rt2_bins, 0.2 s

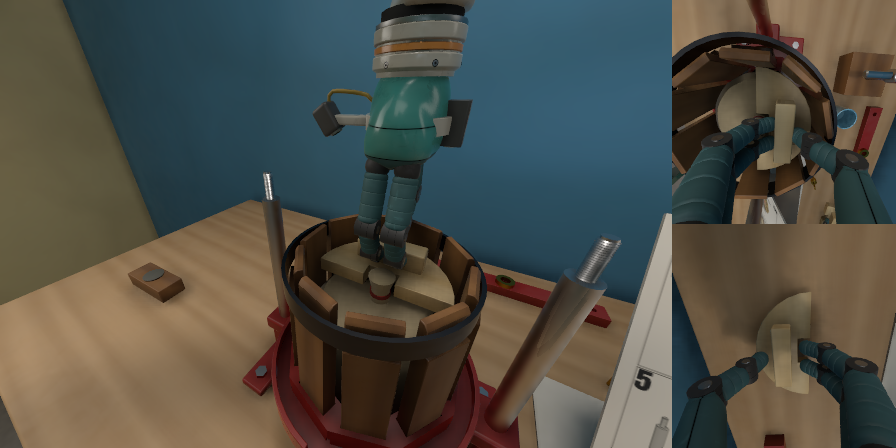R 365 -595 39, 3 -2 -100, -83 55 -4, 33, tips 0 -26 145, 12 24 146, -12 25 146. L 408 -59 210, 3 -2 -100, 87 -49 4, 13, tips 0 15 145, 12 -15 146, -12 -15 146. Base. Head 0 28. Camera 199 0 344, 88 0 -47, 0 -100 0

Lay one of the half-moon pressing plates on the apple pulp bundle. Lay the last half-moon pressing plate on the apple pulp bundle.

0 128 128 128 128 128 128 230 128 132 128 128 124 128 128 124 128 128 128 125 128 128 128 255 128 128 128 128 128 128 128 128 128 128 128 128 128 128
